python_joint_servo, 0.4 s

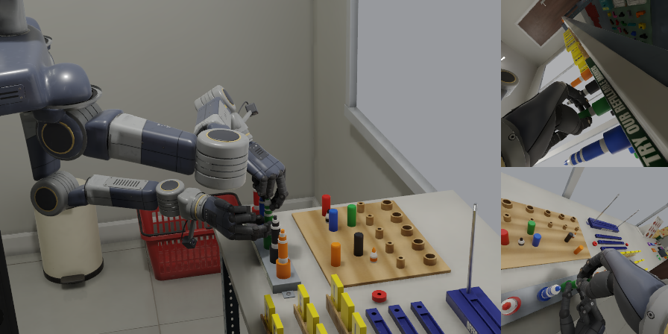R joints 41 84 -94 106 50 -107 118, 479 -224 123, 1 0 -100, 56 -83 0, 0, tips 20 42 122, 23 52 124, 7 60 125, -10 43 56, -22 42 51. L joints -69 14 27 77 76 -15 -170, 472 -226 70, 94 -35 -5, 35 94 -1, 12, tips 14 -33 124, 23 -60 125, 6 -61 124, -10 -43 56, -22 -42 51. Torso joints 598. Base. Camera -191 -1640 905, 37 83 -41, 91 -42 -4
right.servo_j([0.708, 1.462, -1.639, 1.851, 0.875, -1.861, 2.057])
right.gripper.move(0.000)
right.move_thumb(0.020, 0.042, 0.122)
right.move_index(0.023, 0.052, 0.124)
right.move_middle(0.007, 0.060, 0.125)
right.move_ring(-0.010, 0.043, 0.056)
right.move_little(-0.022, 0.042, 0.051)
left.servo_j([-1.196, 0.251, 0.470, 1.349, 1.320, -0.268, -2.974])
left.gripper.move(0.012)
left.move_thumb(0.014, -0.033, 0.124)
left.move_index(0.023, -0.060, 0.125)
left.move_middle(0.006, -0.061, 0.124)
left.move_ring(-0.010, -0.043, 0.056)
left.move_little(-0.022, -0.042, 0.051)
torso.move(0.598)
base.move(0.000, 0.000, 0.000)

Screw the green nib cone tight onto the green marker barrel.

right.servo_j([0.614, 1.511, -1.667, 1.738, 1.025, -1.949, 2.309])
right.move_thumb(0.017, 0.054, 0.118)
right.move_index(0.022, 0.047, 0.122)
right.move_middle(0.006, 0.050, 0.121)
right.move_little(-0.021, 0.042, 0.051)
left.servo_j([-1.195, 0.250, 0.470, 1.347, 1.327, -0.264, -2.982])
left.gripper.move(0.000)
left.move_thumb(0.016, -0.052, 0.118)
left.move_index(0.021, -0.047, 0.120)
left.move_middle(0.006, -0.053, 0.121)
left.move_little(-0.021, -0.041, 0.051)
